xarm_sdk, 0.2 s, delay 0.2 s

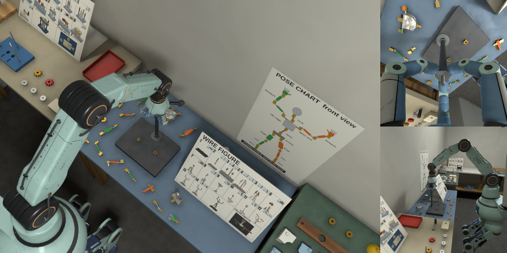R 515 -62 885, -1 -1 -100, -100 -8 1, 18, tips 0 -17 132, 13 7 132, -16 9 132. Base. Camera -41 -463 2192, 41 18 -89, 57 -82 9
arm.set_servo_cartesian([515.0, -62.1, 884.5, 179.6, -0.3, -85.2])
arm.set_gripper_position(105)
arm.move_thumb(0.0, -17.0, 132.0)
arm.move_index(13.3, 7.3, 132.5)
arm.move_middle(-15.8, 9.0, 132.3)
base.move(0.0, 0.0, 0.0)

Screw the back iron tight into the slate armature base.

arm.set_servo_cartesian([514.4, -61.5, 885.2, 179.5, -0.4, -84.9])
arm.set_gripper_position(162)
arm.move_thumb(0.0, -22.0, 132.0)
arm.move_index(17.3, 10.3, 132.5)
arm.move_middle(-18.8, 11.0, 132.2)
base.move(-0.1, -0.1, 0.0)
